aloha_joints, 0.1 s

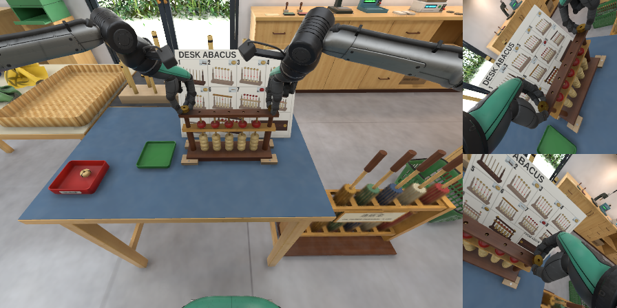R joints 105 41 -90 99 63 -76 64, 598 -115 190, -1 0 -100, 100 -4 -1, 18, tips 15 30 124, 24 63 125, 6 63 125, -10 41 57, -21 41 52. L joints 110 48 -96 95 88 -57 16, 596 135 192, -1 2 -100, -83 55 2, 17, tips 16 -30 124, 25 -62 126, 6 -62 125, -10 -41 57, -22 -41 52. Torso joints 207. Base. Camera 159 0 474, 68 0 -74, 0 -100 0
[1.928, 0.837, -1.679, 1.653, 1.530, -0.990, 0.273, 0.18, 0.016, -0.030, 0.124, 0.025, -0.062, 0.126, 0.006, -0.062, 0.125, -0.010, -0.041, 0.057, -0.022, -0.041, 0.052, 1.838, 0.713, -1.565, 1.724, 1.098, -1.319, 1.108, 0.19, 0.015, 0.030, 0.124, 0.024, 0.063, 0.125, 0.006, 0.063, 0.125, -0.010, 0.041, 0.057, -0.021, 0.041, 0.052, 0.207, 0.000, 0.000, 0.000]

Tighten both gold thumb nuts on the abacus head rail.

[1.817, 0.792, -1.544, 1.449, 1.870, -1.079, -0.450, 0.02, 0.017, -0.047, 0.118, 0.023, -0.052, 0.123, 0.006, -0.055, 0.122, -0.010, -0.041, 0.057, -0.022, -0.042, 0.051, 1.848, 0.556, -1.578, 1.625, 1.029, -1.616, 1.548, 0.03, 0.017, 0.046, 0.119, 0.022, 0.054, 0.123, 0.006, 0.055, 0.122, -0.010, 0.042, 0.056, -0.021, 0.041, 0.052, 0.207, 0.000, 0.000, 0.000]
